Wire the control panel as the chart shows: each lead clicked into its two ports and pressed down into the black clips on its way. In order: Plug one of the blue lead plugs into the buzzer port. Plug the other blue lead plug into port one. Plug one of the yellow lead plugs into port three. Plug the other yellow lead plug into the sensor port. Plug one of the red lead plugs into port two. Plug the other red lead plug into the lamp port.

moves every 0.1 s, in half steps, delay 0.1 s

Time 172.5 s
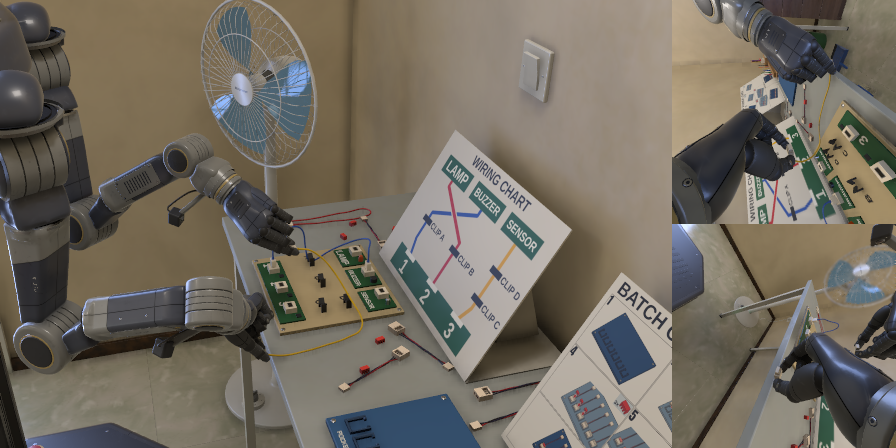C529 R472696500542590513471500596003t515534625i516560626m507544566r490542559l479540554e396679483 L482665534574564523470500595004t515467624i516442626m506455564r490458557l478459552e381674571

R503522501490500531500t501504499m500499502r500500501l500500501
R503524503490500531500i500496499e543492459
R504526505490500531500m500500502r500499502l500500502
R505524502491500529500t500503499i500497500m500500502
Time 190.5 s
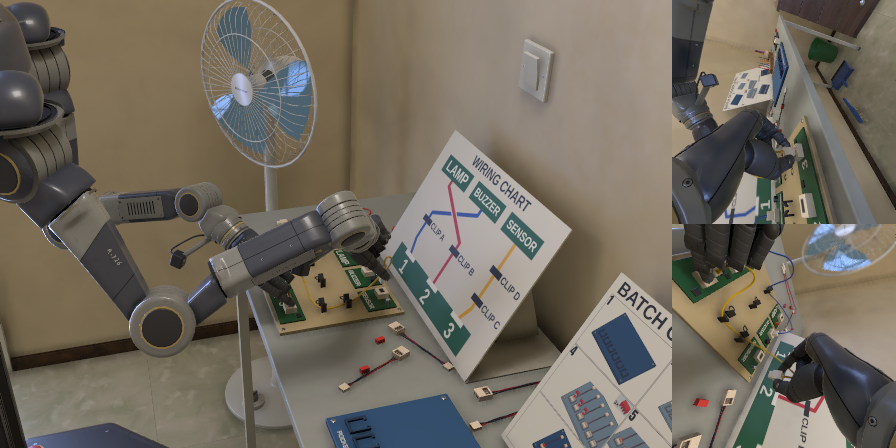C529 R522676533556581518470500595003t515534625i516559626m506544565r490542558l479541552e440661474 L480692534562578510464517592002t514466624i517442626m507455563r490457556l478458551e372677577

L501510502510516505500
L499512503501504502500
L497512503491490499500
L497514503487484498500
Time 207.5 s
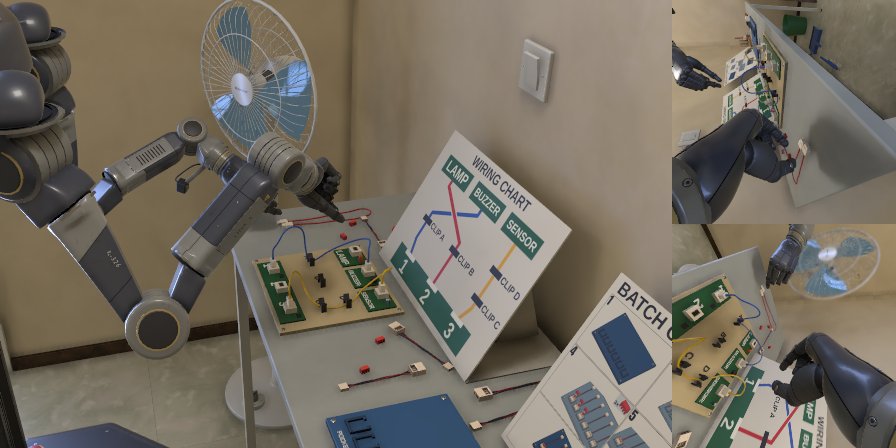C529 R499655553564574519471500596010t515529624i515565625m506543573r490540565l479539559e436665479 L467692619574562526467499594010t515472625i515436626m506456574r490460566l479461560e368679585

R464508595 L499506498
R468510590
R472510582
R473508573
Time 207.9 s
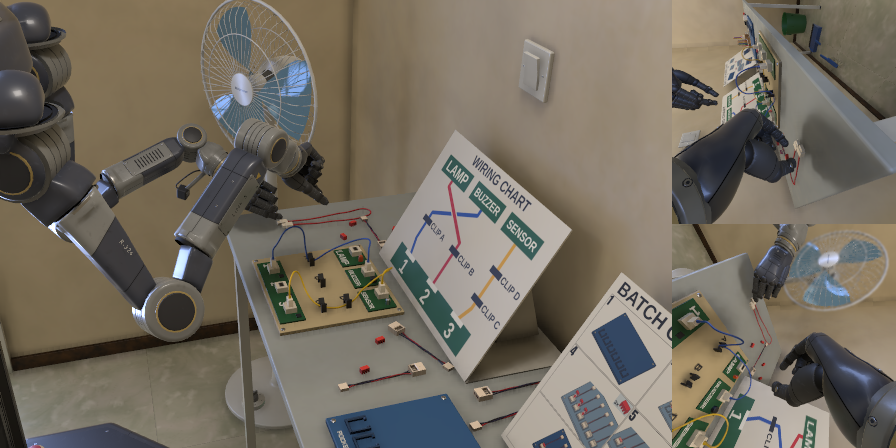C529 R493657573564574519471500596011t515529625i515565625m507543575r490540566l479539560e439664487 L468693619574561527467499594010t515472625i515436626m506456574r490460566l479461560e367679585

R476506564e511490526
R479506554e512490521
R483506542
R490502525
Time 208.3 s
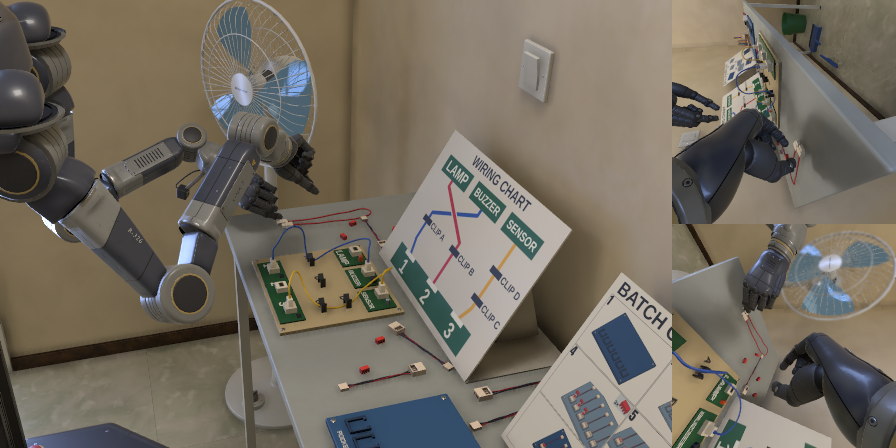C529 R488659585564574519471500596011t515529625i515565625m507543575r490540566l479539560e441662493 L468693619574561527467499594010t515472625i515436626m506456574r490460566l479461560e367679585

R496498508
hold
hold
hold
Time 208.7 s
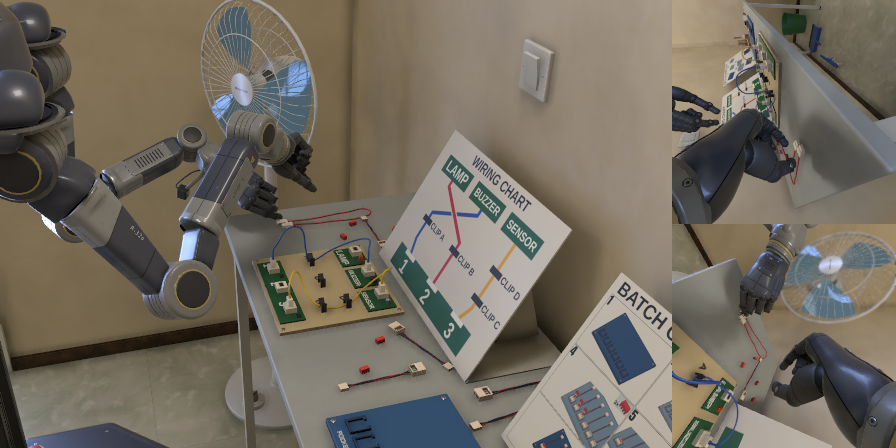C529 R488659586564574520471500596011t515529625i515565625m507543575r490540566l479539560e441662493 L468693619574561527467499594010t515472625i515436626m506456574r490460566l479461560e367679585

hold
R499500496 L499498498
hold
R499498496
R499498498
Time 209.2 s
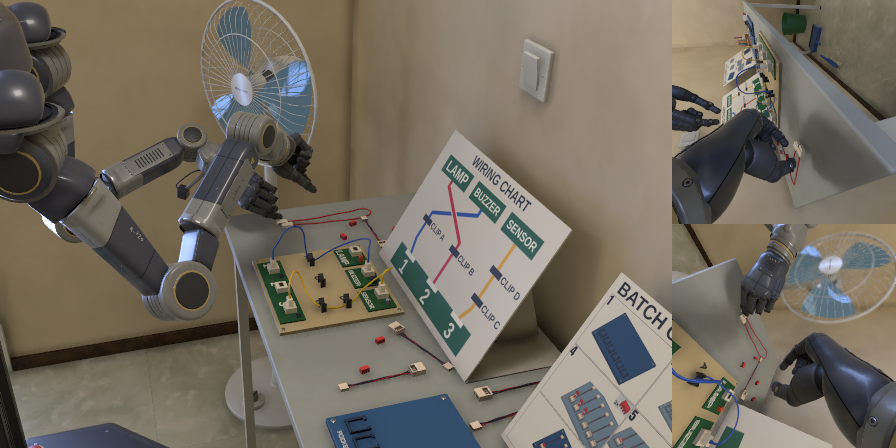C529 R488659586564574520471500596011t515529625i515565625m507543575r490540566l479539560e441662493 L468693619574561527467499594010t515472625i515436626m506456574r490460566l479461560e367679585

hold
L497500499
L497512497501500496500
L497524497501500491500
L497526499502500493500
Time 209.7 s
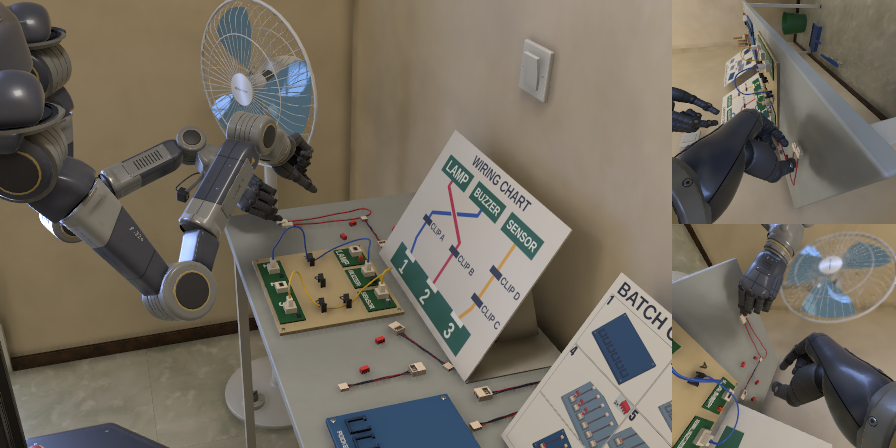C529 R488659586564574520471500596011t515529625i515565625m507543575r490540566l479539560e441662493 L468695619576559527467500594010t515472625i515436626m506456574r490460566l479461560e364679585

L499522498
L506512500501500497500
L511504502
L514500504
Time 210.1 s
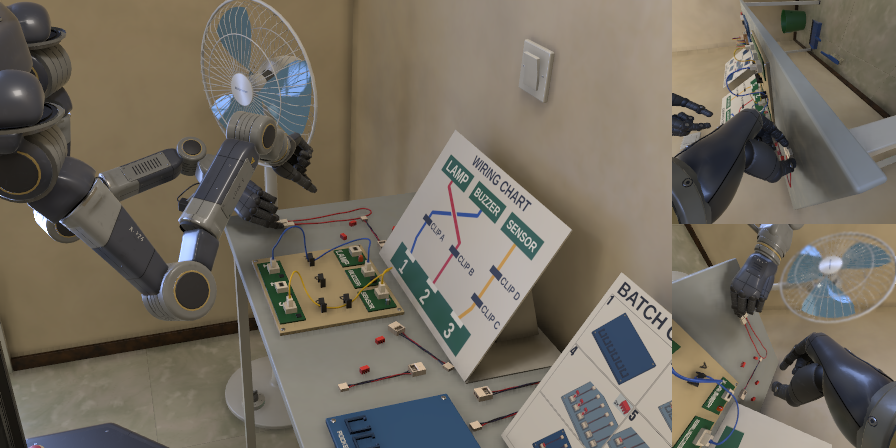C529 R488659586564574520471500596011t515529625i515565625m507543575r490540566l479539560e441662493 L469699619577557527467500594010t515472625i515436626m506456574r490460566l479461560e364679585

L515498505
L513498506
L510500505
L505500502
